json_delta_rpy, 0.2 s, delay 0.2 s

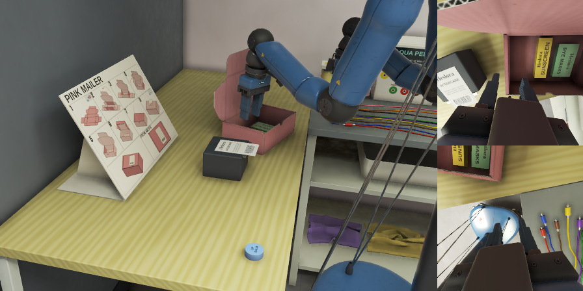R 339 -234 140, 14 17 -97, 32 -94 -12, 34. L 493 51 123, 8 1 -100, -21 -98 -3, 42. Base. Camera -100 1185 617, 48 -77 -43, -84 -54 3

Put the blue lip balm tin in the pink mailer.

{"left": {"position": {"x": -10.2, "y": 51.7, "z": -2.1}, "rotation": {"roll": 0.6, "pitch": -1.4, "yaw": -3.8}}}
